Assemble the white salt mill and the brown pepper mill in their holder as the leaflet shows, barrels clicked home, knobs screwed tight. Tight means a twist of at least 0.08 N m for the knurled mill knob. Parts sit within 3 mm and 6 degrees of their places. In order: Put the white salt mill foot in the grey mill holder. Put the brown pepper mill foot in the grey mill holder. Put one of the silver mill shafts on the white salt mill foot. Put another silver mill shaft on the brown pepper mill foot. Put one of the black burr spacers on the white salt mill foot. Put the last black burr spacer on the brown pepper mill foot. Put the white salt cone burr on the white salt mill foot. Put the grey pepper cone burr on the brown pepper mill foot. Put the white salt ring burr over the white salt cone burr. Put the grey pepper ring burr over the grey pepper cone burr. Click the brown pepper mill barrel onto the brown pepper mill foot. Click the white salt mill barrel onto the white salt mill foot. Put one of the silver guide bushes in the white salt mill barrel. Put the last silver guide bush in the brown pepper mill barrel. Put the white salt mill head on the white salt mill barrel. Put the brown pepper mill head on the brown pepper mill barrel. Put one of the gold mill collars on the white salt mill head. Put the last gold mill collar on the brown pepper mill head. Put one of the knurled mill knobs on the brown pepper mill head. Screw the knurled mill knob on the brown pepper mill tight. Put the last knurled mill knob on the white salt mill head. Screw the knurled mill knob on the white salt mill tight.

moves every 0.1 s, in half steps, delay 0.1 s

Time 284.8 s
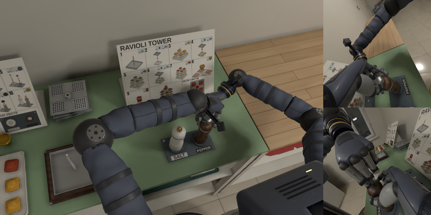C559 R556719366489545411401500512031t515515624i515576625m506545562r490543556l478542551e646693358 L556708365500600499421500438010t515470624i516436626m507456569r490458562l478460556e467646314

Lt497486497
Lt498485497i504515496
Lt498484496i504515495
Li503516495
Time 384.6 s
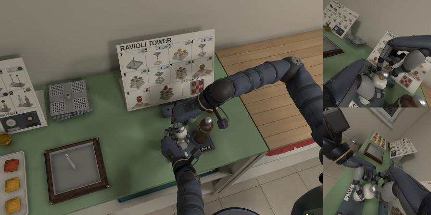C559 R530709355500600500401500486003t504532624i527557626m507543571r490540564l479540558e624673397 L529719355540545580590500456031t514486624i515425625m507455563r490457556l478458551e530654240

Rt512509497
Rt512510497i494490496
Rt511511496i495490495
Rt510513496
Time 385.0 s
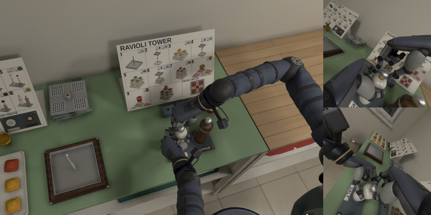C559 R530709355500600500401500486009t510528625i520561626m507543571r490540564l479540558e624673397 L529719355540545580590500456031t514486624i515425625m507455563r490457556l478458551e530654240

Ri498488496
Rt501499500i498502500
Rt500495500i499505500
Rt498495500i501504500
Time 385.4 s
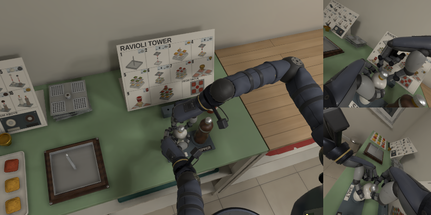C559 R530709355500600500401500486012t516527624i515564625m507543571r490540564l479540558e624673397 L529719355540545580590500456031t514486624i515425625m507455563r490457556l478458551e530654240

Rt494498500i506502500
Rt488502500i511498500
Rt486506500i514494500
Rt490508500i510493500
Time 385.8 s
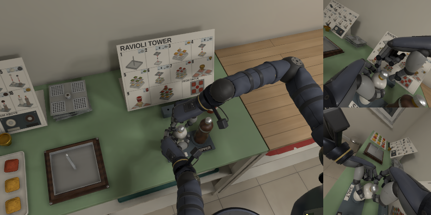C559 R530709355500600500401500486015t506524625i524565625m507543571r490540564l479540558e624673397 L529719355540545580590500456031t514486624i515425625m507455563r490457556l478458551e530654240

Rt497509499i502492499
Rt505511499i495489498
Rt509512498i493488496
Rt511507500
